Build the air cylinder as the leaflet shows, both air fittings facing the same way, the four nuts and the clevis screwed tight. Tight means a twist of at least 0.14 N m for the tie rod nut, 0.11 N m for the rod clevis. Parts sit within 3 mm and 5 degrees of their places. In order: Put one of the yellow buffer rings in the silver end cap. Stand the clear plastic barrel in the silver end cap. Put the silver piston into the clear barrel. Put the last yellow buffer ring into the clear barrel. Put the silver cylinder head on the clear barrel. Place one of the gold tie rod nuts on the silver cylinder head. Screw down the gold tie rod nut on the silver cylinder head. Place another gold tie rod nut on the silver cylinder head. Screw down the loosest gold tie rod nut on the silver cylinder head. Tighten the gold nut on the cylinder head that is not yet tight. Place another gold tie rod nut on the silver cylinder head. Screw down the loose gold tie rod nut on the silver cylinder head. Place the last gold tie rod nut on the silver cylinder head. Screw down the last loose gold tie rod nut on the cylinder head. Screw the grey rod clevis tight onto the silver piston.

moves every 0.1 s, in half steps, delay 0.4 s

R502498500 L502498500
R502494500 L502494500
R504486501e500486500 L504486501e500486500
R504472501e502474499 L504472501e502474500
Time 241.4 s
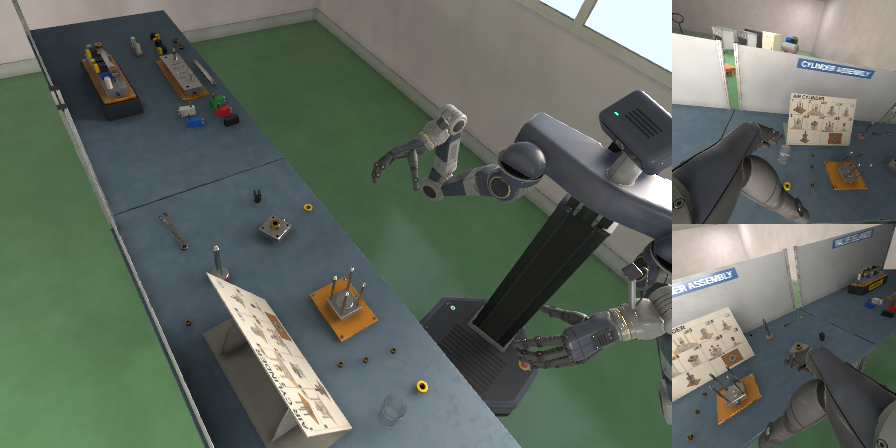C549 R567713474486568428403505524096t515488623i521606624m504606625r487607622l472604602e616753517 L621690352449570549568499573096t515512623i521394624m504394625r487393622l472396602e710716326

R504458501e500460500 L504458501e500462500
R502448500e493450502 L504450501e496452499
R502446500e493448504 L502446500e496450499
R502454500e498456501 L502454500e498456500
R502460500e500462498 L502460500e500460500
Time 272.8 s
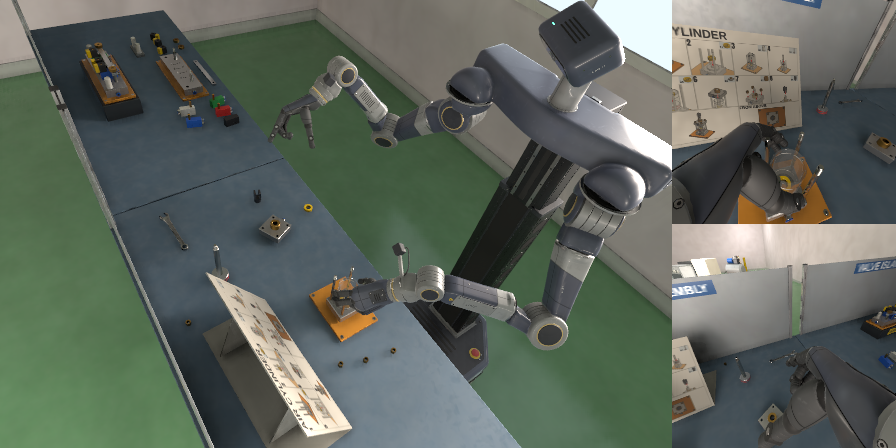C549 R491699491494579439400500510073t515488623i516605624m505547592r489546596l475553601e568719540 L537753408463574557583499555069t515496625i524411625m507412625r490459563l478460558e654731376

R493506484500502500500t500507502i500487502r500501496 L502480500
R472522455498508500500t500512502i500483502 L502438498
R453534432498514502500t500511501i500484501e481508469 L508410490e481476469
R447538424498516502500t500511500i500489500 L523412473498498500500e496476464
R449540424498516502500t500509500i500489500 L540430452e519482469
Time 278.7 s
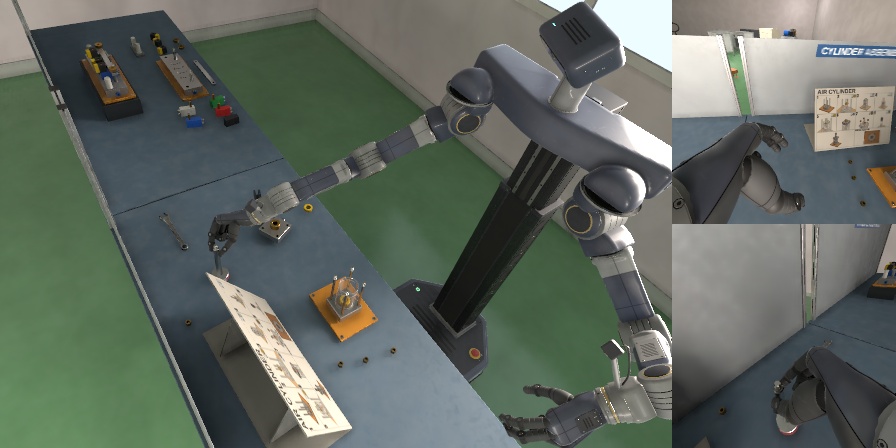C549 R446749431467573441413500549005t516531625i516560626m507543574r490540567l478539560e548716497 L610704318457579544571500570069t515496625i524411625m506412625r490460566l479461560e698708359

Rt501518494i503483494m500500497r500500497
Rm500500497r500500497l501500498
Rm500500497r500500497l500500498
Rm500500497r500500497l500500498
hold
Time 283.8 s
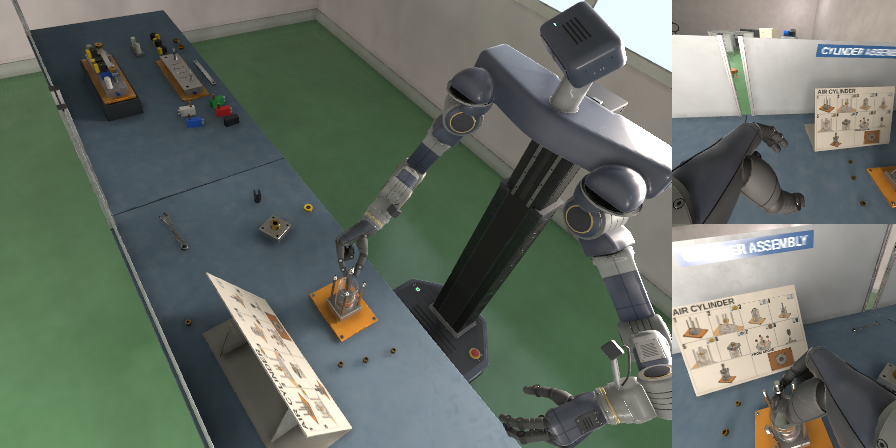C549 R536736410504573432400500494004t516533624i516558625m507545563r490543556l478542551e586739510 L610705318457579544571500570069t515496625i524411625m506412625r490460566l479461560e698708359

Rt501509497i501492497
Rt499500500i500499500
Rt500498500i500501500
Rt500497500i500503500
Rt501497500i500504500
Rt500493500i499509500m500500502r500499502l500499501
Rt499489500i499513500m500497504r500497503l501498505
Rm500499507r500499505l500499503
Rt499495500r500499503l501498504
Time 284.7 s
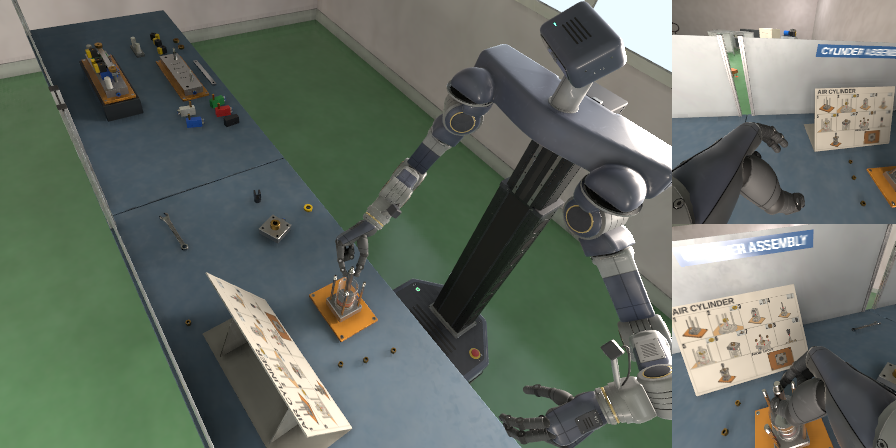C549 R536736410504573432400500494007t516530625i516560626m507545563r490543556l478542551e587739510 L610705318457579544571500570069t515496625i524411625m506412625r490460566l479461560e698708359

Rm499500506r500501505l501498503
R500496502i500501500m499500505r500499505
R500478502r500499505l500500502
R502458504
R502448502l500500501
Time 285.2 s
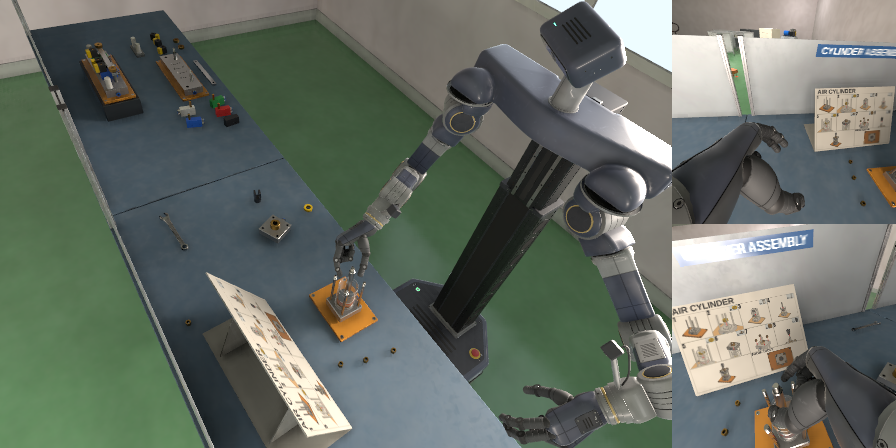C549 R536736410504573432400500494024t515519625i515573626m507543569r490541560l478540555e587739510 L610705318457579544571500570069t515496625i524411625m506412625r490460566l479461560e698708359

R500450502l500500501
R500466502
hold
hold
hold
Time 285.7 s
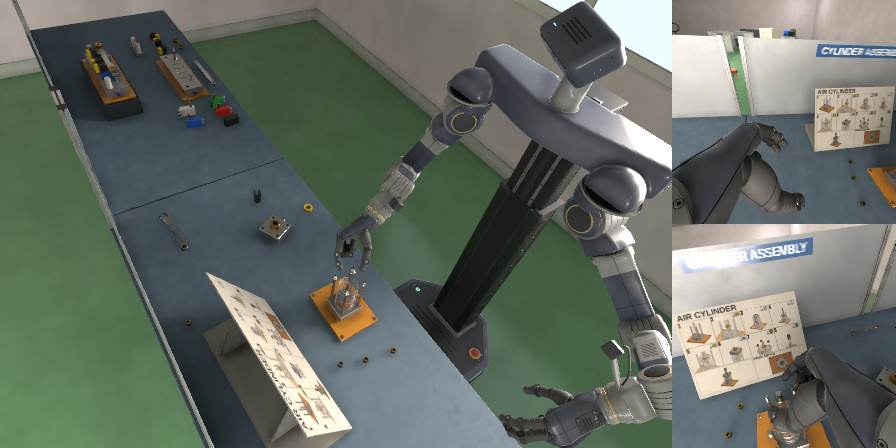C549 R536729410504573432400500494025t515519625i515575626m506543574r490540566l478539558e579737509 L610705318457579544571500570069t515496625i524411625m506412625r490460566l479461560e698708359

Re486492509
Re465480522
R500498504e451470530
Re445462532
Re443456530
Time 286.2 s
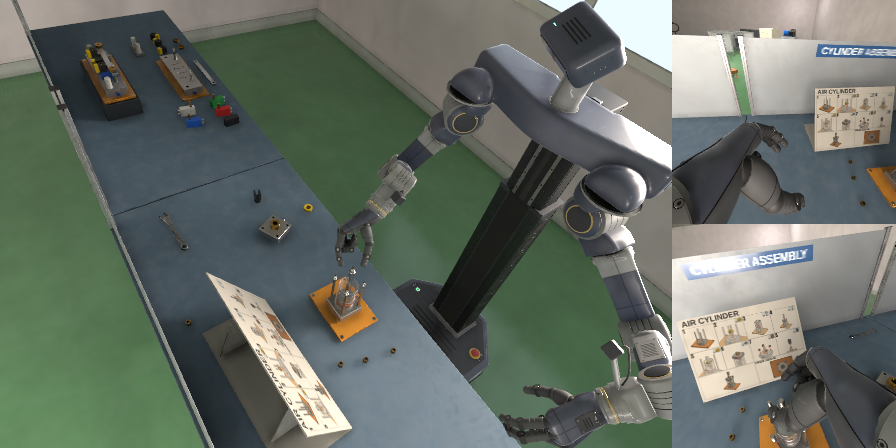C549 R536724410504573432400500494025t515519625i515575626m506543574r490540566l478539559e575735508 L610705318457579544571500570069t515496625i524411625m506412625r490460566l479461560e698708359

Re443450528
Re443446526
Re445440524
Re451442518
Re470462511
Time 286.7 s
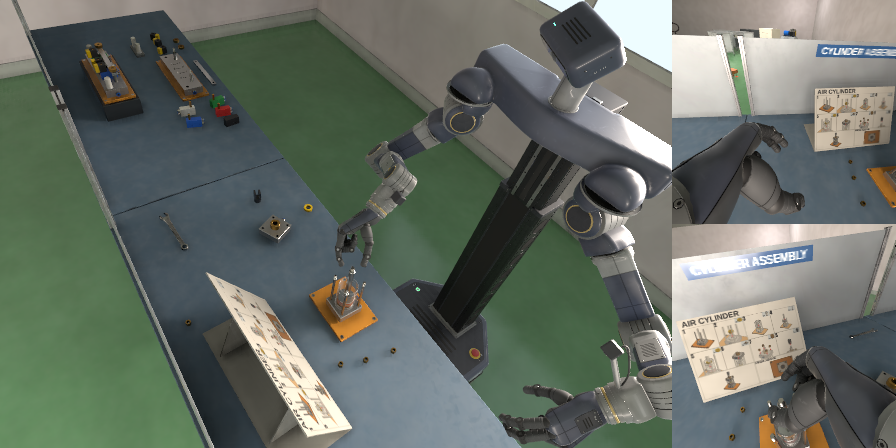C549 R536725410504573432400499494025t515519625i515575626m506543574r490540566l478539559e563727515 L610705318457579544571500570069t515496625i524411625m506412625r490460566l479461560e698708359

hold
hold
R492518542498522500500
R482534581498544500500e551542534
R482538595498552500500l501500501e557540534
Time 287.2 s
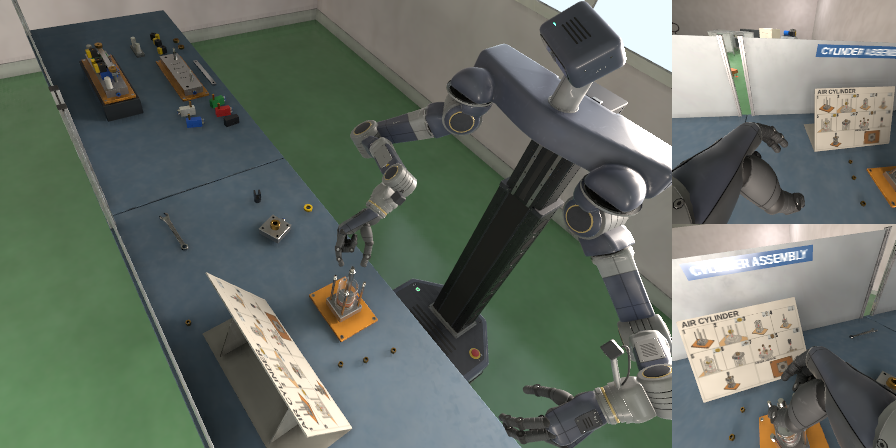C549 R536725410504573432400500494025t515519625i515575626m506543574r490540566l478539559e550713521 L610705318457579544571500570069t515496625i524411625m506412625r490460566l479461560e698708359

R480538593500554500500e557538528
R480540591500554500500e555532524
R478542591500554500500e549526522
R478542591500554500500e545522518
R478542591500554500500e541518514
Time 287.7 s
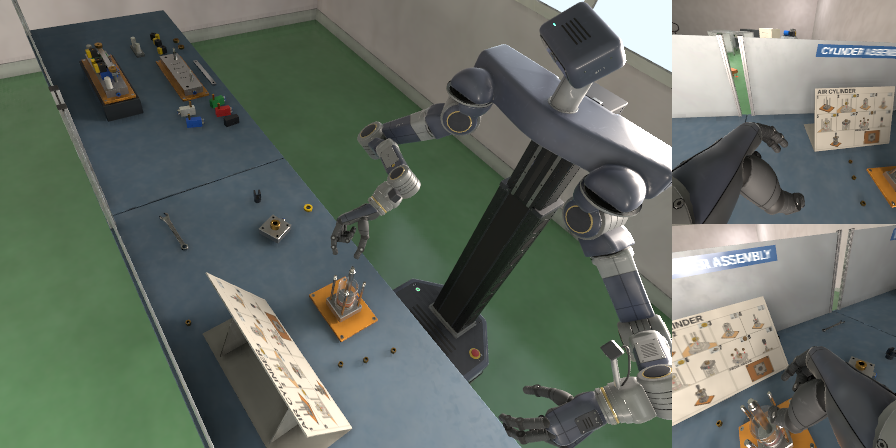C549 R532730424486572432402500520025t515519625i515575626m506543574r490540566l478539559e559720527 L610704318457579544571500570069t515496625i524411625m506412625r490460566l479461560e698708359

R478540593500554500500e540516510
R478540591500554500500e538516506
R478542589500552500500e540520500
R476542589500554500500e556530490
R476540589500554500500e555530482
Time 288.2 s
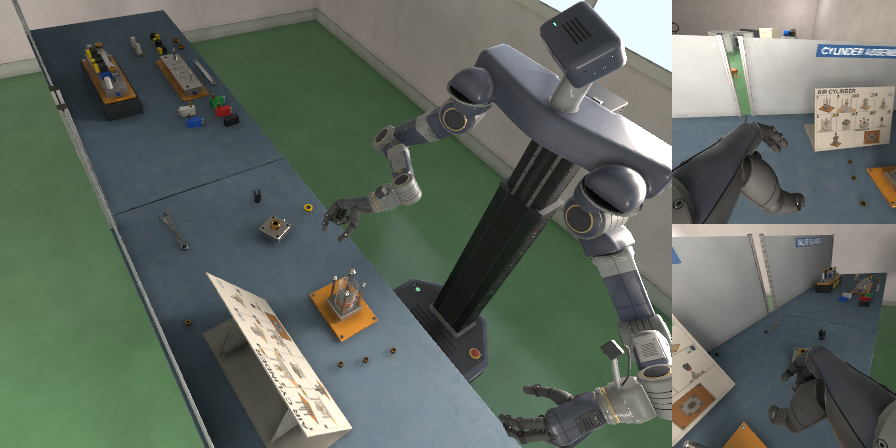C549 R525742449455572447424500565025t515519625i515575626m506543574r490540566l479539560e572726533 L610704318457579544571500570069t515496625i524411625m506412625r490460566l479461560e698708359

R478540589500552500500e555530472
R476540589502552500500e554532462
R474540587500554500500e552532446
R474538585500552502500e547530434
R478542581500548502500e531524437
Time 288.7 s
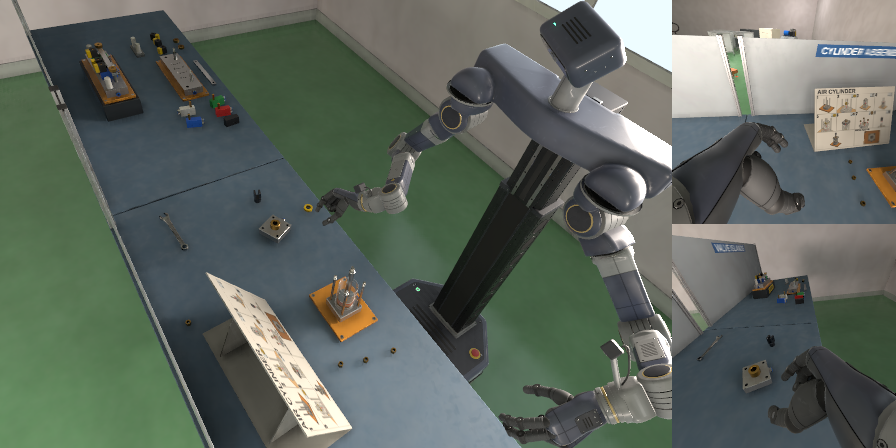C549 R517753474435571475464501593025t515519625i515575626m506543574r490540566l479539560e585732532 L610704318457579544571500570069t515496625i524411625m506412625r490460566l479461560e697708359

R483548563500538500500e516516449
R488550542500524500500e506508464
R495532522502512500500e501502484
R500510508e498500496
hold
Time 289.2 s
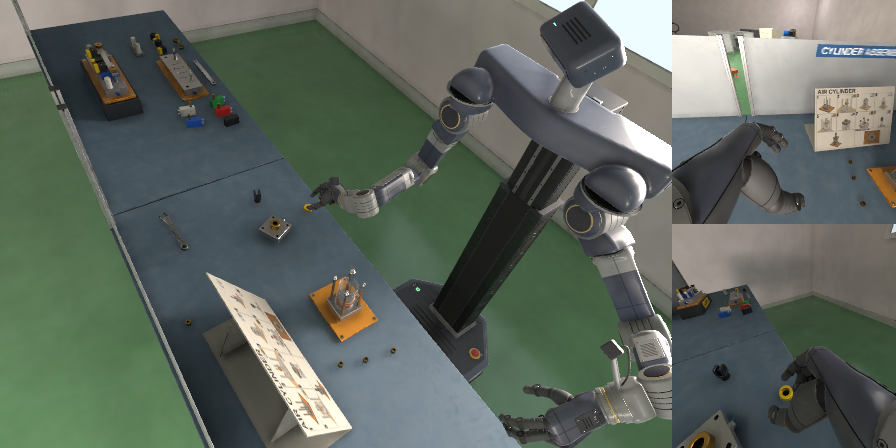C549 R510764498430571508513501599025t515519625i515575626m506543574r490540566l479539560e598740519 L610705318457579544571500570069t515496625i524411625m506412625r490460566l479461560e697708359

hold
R500500502
hold
hold
hold
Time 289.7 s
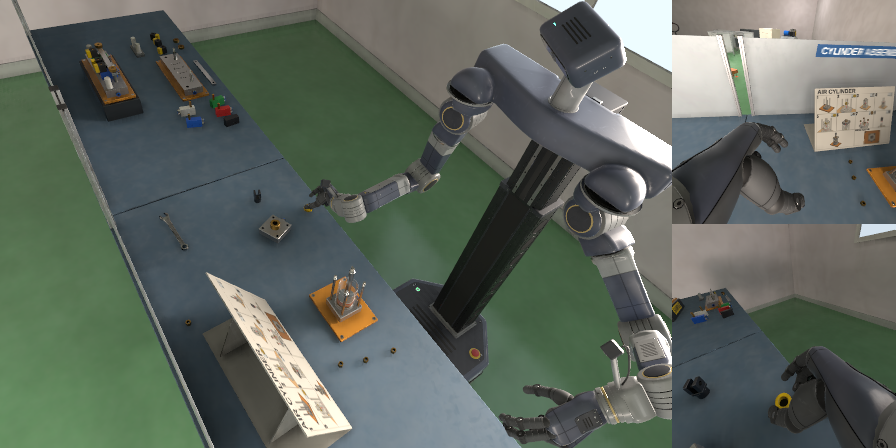C549 R509771504432571517524500597025t515519625i515575626m506543574r490540566l479539560e599741514 L610705318457579544571500570069t515496625i524411625m506412625r490460566l479461560e698708359

R502516502
R502532504
R502534504498500502500
R502528502
R502516500
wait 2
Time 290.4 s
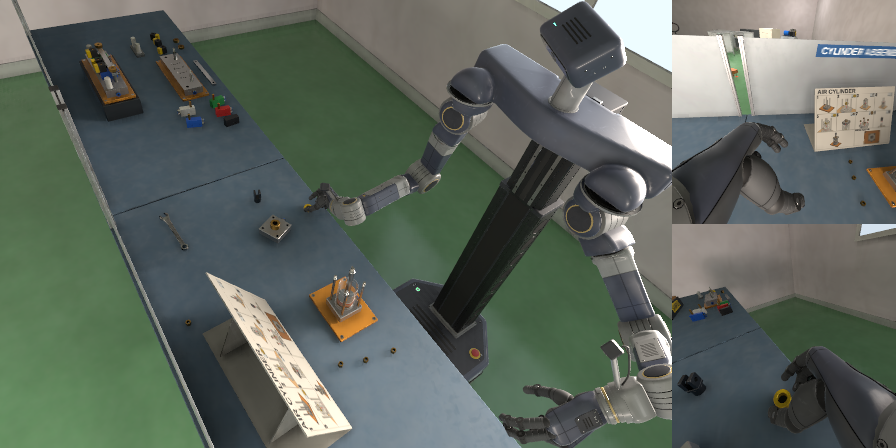C549 R509776504432571517524500597025t515519625i515575626m506543574r490540566l479539560e600741513 L610705318457579544571500570069t515496625i524411625m506412625r490460566l479461560e698708359

Rt500505500i500495500
R500502502t500506500i500494500
Rt500506500i500494500
R502504502t500505500i500494500
Rt500505500i500494500
R502502502t500505500i500494500
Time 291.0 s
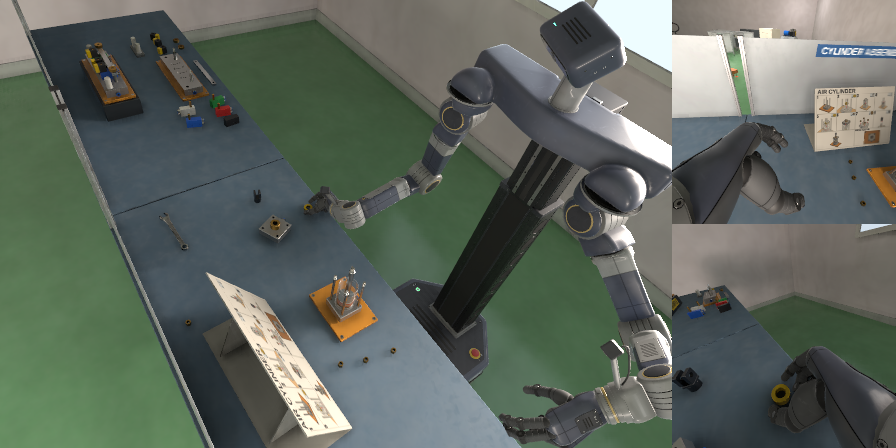C549 R509779504431571517524501597022t515521625i515573626m506543574r490540566l479539560e601741513 L610705318457579544571500570069t515496625i524411625m506412625r490460566l479461560e698708359

Rt500504499i500495499r500500499l500501499
Rt500505498m500500498r500500497l500500498
Rm500500497l500500497
Rr500500497l500500497
Rt500504499m500500497r500501498
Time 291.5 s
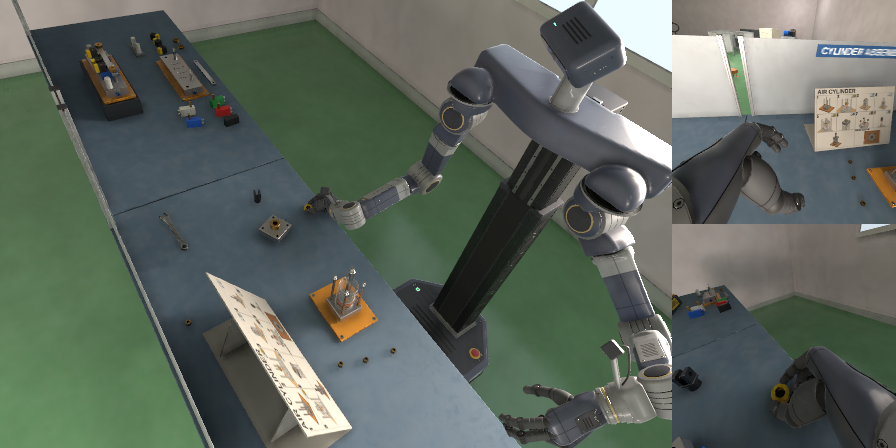C549 R509779504431570517524501597014t516526625i515567626m506543574r490540566l479539560e601741513 L610704318457579544571500570069t515496625i524411625m506412625r490460566l479461560e697708359

R500492502
R500480504
R500458504m500501499r500501499l500501499e492498510
R502440502
R502432504
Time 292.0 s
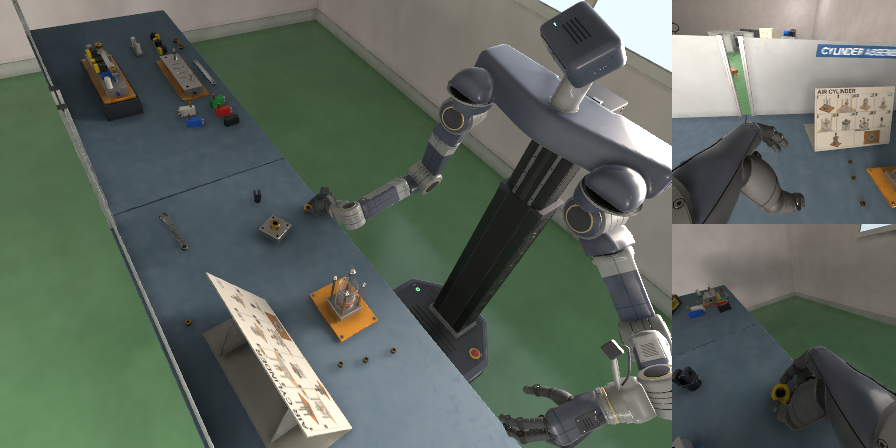C549 R509779504431571517524501597014t515526624i515567626m506543570r490540562l479539556e601741513 L610705318457579544571500570069t515496625i524411625m506412625r490460566l479461560e697708359

R502436502e490500498
R500460502e494500494
R500486502e496500496
Re498500500
hold
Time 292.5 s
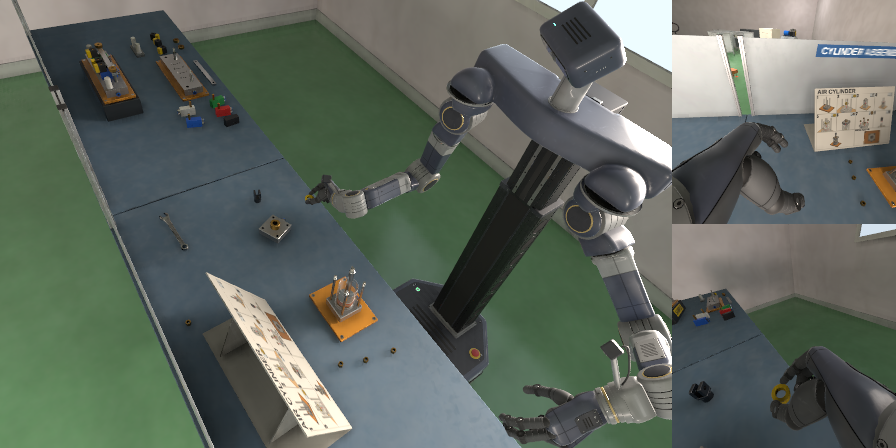C549 R509765504431571516524501597014t515526624i515567626m506544569r490541561l478540555e599741514 L610704318457579544571500570069t515496625i524411625m506412625r490460566l479461560e697708359

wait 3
R500502504
hold
hold
R502500502
hold
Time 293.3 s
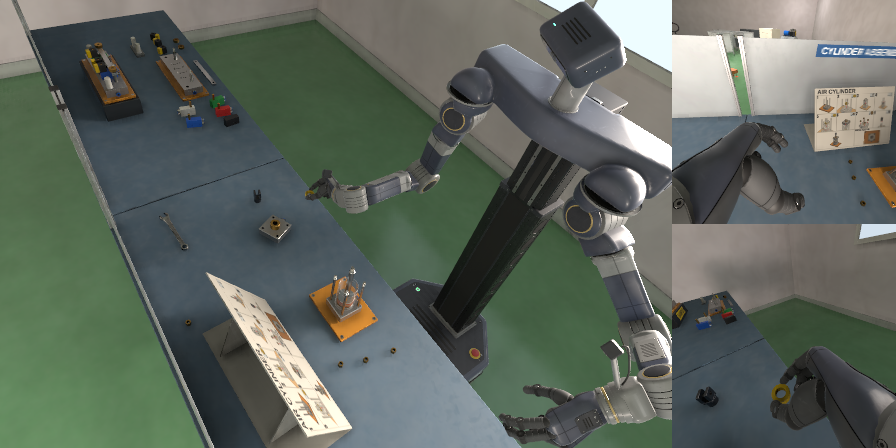C549 R509762504431571517524501597014t515526624i515567626m506544569r490541561l478540555e599741513 L610704318457579544571500570069t515496625i524411625m506412625r490460566l479461560e698708359

Ri501495498m500500501r500499500l501499500
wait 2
Ri500496499m500500501r500499500
Rl501499500
Rm500500501
Rm500500501r500499500
